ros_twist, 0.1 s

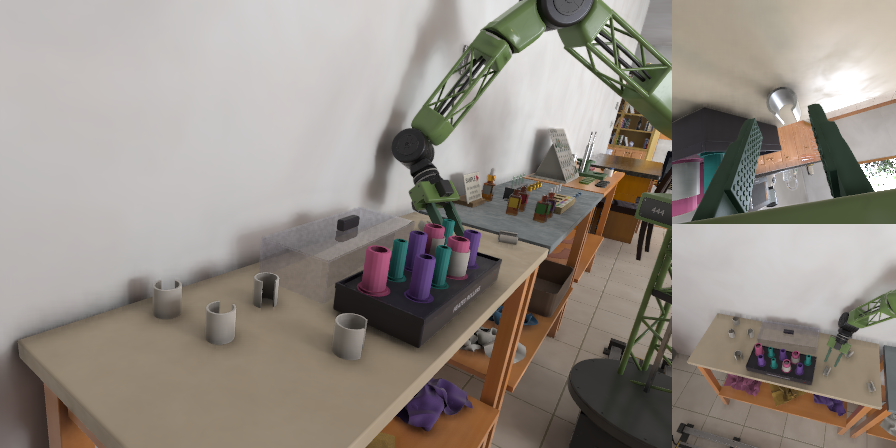R 869 -52 40, -19 68 -71, -96 -27 0, 45. Base. Camera 1486 743 332, -36 -89 -29, -93 34 11

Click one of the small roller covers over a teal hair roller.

twist: {linear: {x: -0.021, y: 0.070, z: -0.076}, angular: {x: 0.00, y: 0.00, z: 0.00}}
gripper: {position: 0.045}
cmd_vel: {linear: {x: 0.000, y: 0.000}, angular: {z: 0.00}}
